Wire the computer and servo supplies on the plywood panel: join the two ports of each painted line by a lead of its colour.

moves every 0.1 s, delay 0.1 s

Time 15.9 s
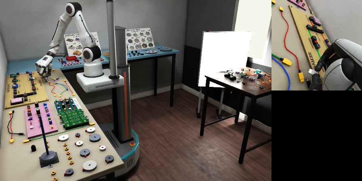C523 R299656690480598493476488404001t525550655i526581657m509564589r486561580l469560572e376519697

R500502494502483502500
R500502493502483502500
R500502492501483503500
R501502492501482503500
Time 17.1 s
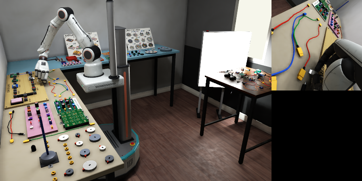C523 R298665681481597485544495410001t524550654i526581657m509564589r486561580l469560572e359528697

R496507498509497484500t501498501i500501500
R497505498510497484500t501497501i500502500
R498502499510497484500t500498500
R499500499509497484500
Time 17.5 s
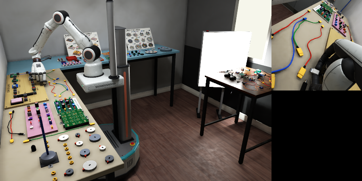C523 R298667681505600499547497412005t526547655i526584657m509564589r486561580l469560572e349534693

R499501500506498489500
hold
Rt498498500
R501500500500500500500
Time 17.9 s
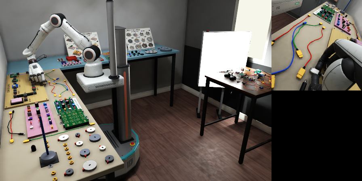C523 R299667681514599506548498413005t526547655i526584657m509564589r486561580l469560572e346538692

hold
Rt498498501
R500500500t498506500i500495500m500498516r500496514l502496512
hold
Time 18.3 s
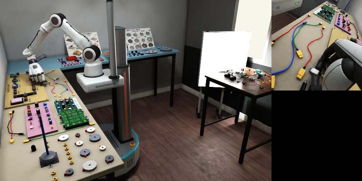C523 R299667682514599506548498413004t526547655i525583657m509562593r486559582l469558575e346537692

Rt498502499i500499499
Rt499507496i501494495m500501502r500501501l500500501
Rt500513493i502487492m500500496r500501496l500500497
Rt501518492i503483491r500500496l501500496
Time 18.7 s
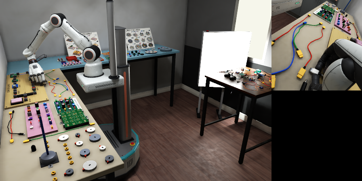C523 R299667682514599506548498412001t526549654i526581656m509562603r486557591l470556583e346537692

R500499498m500500495r500500496l501501496
R500496498m500500495r500501496l501501496
R501493498r500501496
R501490499m500500496r500501496l500501497
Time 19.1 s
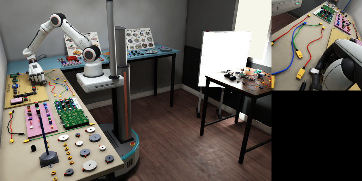C523 R298666681515599506548498412000t525550654i526581656m509562597r486558586l470557578e346537692

R501491500t502513495i503488494m500500496r500501496l500501497
R501495500t501508497i501492496m500500496r500501496l500501497
Rt501507497i501493497m500500496r500501496l500501497
Rm500501497l500501497
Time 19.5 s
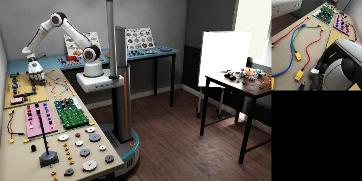C523 R299663681515599506548498413000t524550654i526581656m509562592r486559581l469558574e347536691

Rr499502498l500501498
Rm500502498
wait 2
R502499501
hold
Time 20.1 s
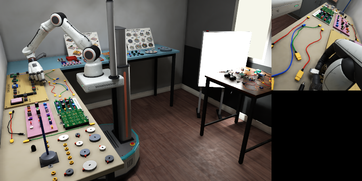C523 R299663681515599505548498413002t524550654i526581657m509564589r486560579l469559572e347536691

R501499500
hold
R501497500
R501488500500500501500
R499477501499500502500
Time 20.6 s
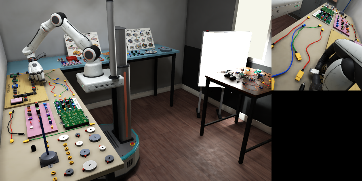C523 R299661681514599505548498413002t524550654i526581657m509564589r486560579l469559572e349535691

R494469504497499505500
R486467508495499508500t502508497r500501500
R475471514493500512500t503510496i502490495
R465479519492500514500t502512495i502489494
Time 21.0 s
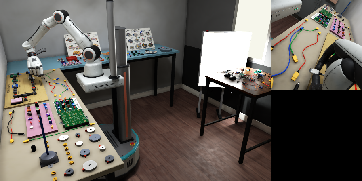C523 R293649683505600500549498413002t525550654i526581657m509564589r486561580l469559572e355530693

R461487521491499515500t502514494i502487493
R459491521491499516500t502515493i503486492
R459493521491500516500t503517492i503484491
R458494521492500516500
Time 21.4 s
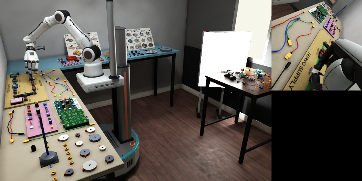C523 R275643691483598486551497414001t525550654i526581656m509564589r486561580l469559572e351534700

R458496521492500517500t503516493
R458497521492500517500
R459498521492500517500
R459498521492500517500
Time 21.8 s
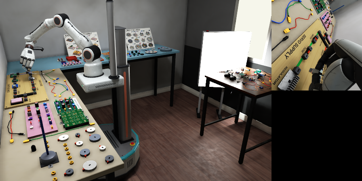C523 R255641699461588474552497415001t525551654i526581656m509564589r486561580l469559572e345543708

R459499521492500517500
R459500520492501517500
R459501519493501518500
R460503519493502518500
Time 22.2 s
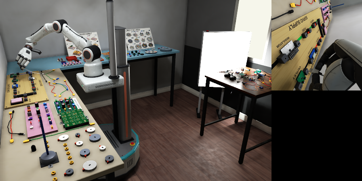C523 R233640708440571462553499415001t525550654i526581656m509564589r486561580l469559572e339557716

R460505519493502518500t501517492i503483491
R463509518494502517500
R471515513496502513500
R481520508497502509500
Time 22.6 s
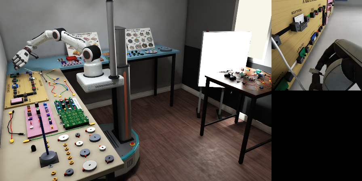C523 R217643715426552457552503414001t525551654i526581656m509564589r486561580l469559572e333576722

R490520504
R497517502499501503500
R500509500
hold
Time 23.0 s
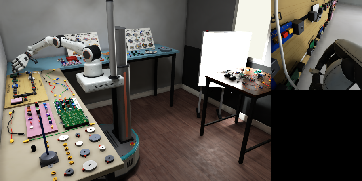C523 R214650716424548457551503414001t524551654i526581656m509564589r486561580l469559572e331584724

Rt502516493i503485492r500501499
Rt502512495i502488494
R502500500t501507497i501492496m500500499l500501499
R502503500498500499500
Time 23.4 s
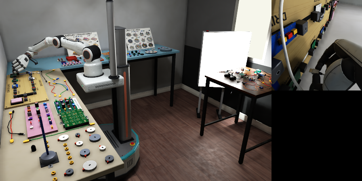C523 R214650716423548457550503414001t524551654i526581657m509564589r486562579l469559572e331584724

R502506500496500498500
R502506500t502509497i502491496m500500501l501499501
R502503500t501508497i501492496
R502503500
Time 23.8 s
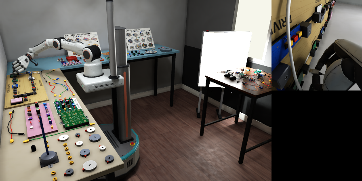C523 R214653716424548455550499414001t524550654i526581657m509564588r486562579l469560572e331589724

R502505500
hold
Rt502509497i502491496
Rt502511496i502489495
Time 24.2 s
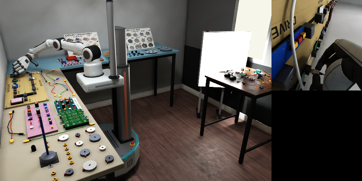C523 R214654716424547455550499414001t523550654i526581657m509564589r486562579l469559572e331589725

R501501499t503513495i503487494
Rt503515494i503485492
R501502500t503516493i503483491
R501503500t503517492i502482490
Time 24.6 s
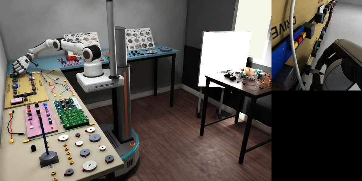C523 R214654716424548455550499414000t523551654i526582657m509564589r486562579l469559572e331590725

R501504500i503482490
R501504500
hold
hold
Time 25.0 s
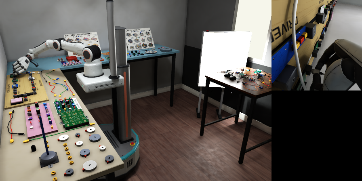C523 R214654716424548455550499414000t523552653i526582657m509564589r486562579l469559572e331591725

R501504500
R500505501
R500506501
R501506500
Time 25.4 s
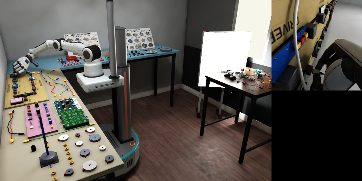C523 R214655716424548455550499414000t523552653i526582657m509564589r486562579l469559572e330592725

hold
hold
R502503500t503512495i503486493
R502502499t501504499i501495498
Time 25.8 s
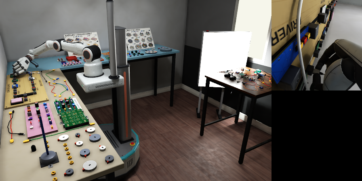C523 R214656716424548455550499414000t523551654i526582657m509564589r486562579l469559572e331592725

Rt500499500i500501500
Rt500499500
R501501499t500498500i499501500
Ri500501499
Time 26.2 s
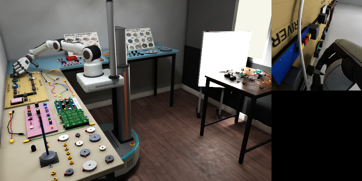C523 R214657717424548455550499414003t523549654i525584657m509564589r486562579l469559572e331592725

Rt500499499
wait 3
R502498500
hold
hold
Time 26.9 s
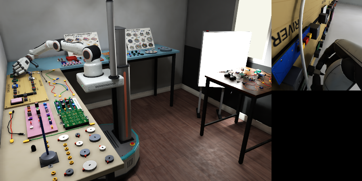C523 R214656716424548455550499414005t523548653i525585656m509564589r486562579l469559572e331591725

hold
R508494503500500499500t501494501i499506500m500499504r500499502l500499502
R515489508501501496500t501493501i499507500m500499508r500495505l501496504
R522482511501502492500m500499508r500498507l501497507
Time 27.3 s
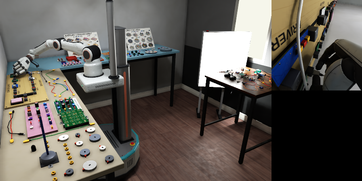C523 R218654719426551457549498413013t523543654i525591656m509563595r486558583l469556575e332586725

R525480511501503488500t501498500m499500509r500499505l501499505
R524481511502505484500t501500500m499499508r500499509l501500503
R521483509503506483500m500499507l500501504
R519485507502507483500m500500503r500498504l500501504
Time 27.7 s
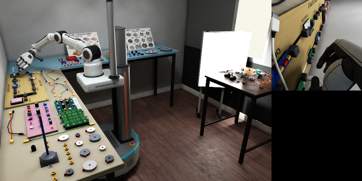C523 R227648724434566463542491410014t524542654i524592657m509562604r486557592l469556580e336572725

R518487507502508483500m500500502r500500502l500500502
R518489508502508483500l501500502
R518490508502508483500
R518490509502508483500l501499502
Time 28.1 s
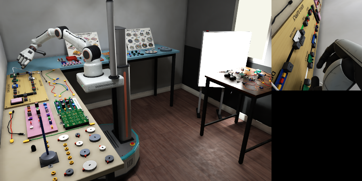C523 R235644728449582473527486405014t524542654i524592657m509561605r486557593l470556583e339564724

R518488509502508484500
R518488509502509484500
R518489509502509484500
R518489510502509484500
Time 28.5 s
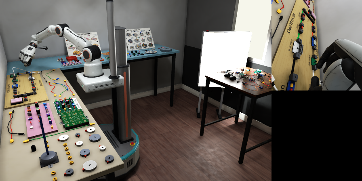C523 R244640733468593482510484402014t524542654i524592657m509561605r486557594l470555584e341560724

R517491511502509485500
R516492512503509485500
R515495514503510485500
R512501516503510485500
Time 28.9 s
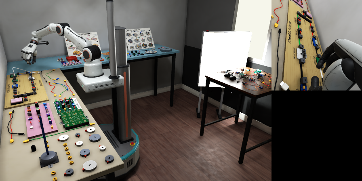C523 R251638739487599489492488401014t524542654i524592657m509561605r486557594l470555584e342559724

R509508517503510485500
R506518514503509487500
R504525510503508489500
R503526505502505492500
